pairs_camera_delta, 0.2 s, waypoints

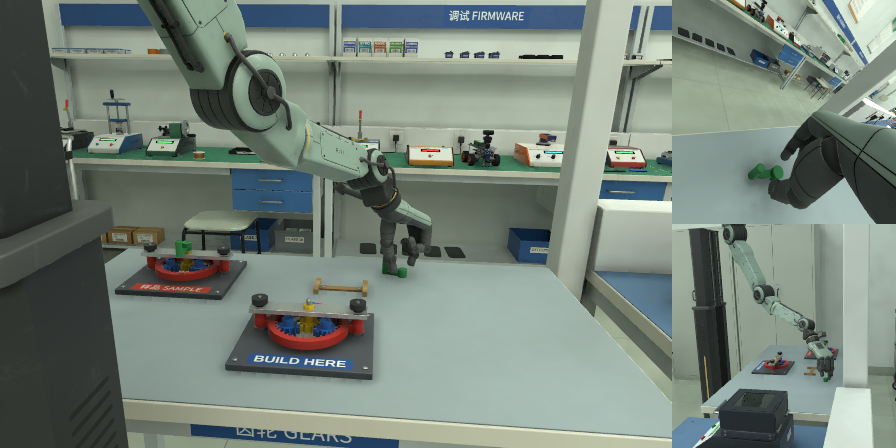R 148 85 1056, 2 95 31, 81 -20 56, 21, tips 19 28 149, 20 84 150, 8 52 89, -13 48 80. Base. Camera 415, 2 -96 -29

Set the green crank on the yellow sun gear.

position x=+1 y=+12 z=+4 grip=-2 thumb thumb_x=+0 thumb_y=+3 thumb_z=+0 index index_x=+0 index_y=-2 index_z=+0 middle middle_x=+0 middle_y=+0 middle_z=+1 ring ring_x=+0 ring_y=-1 ring_z=+0
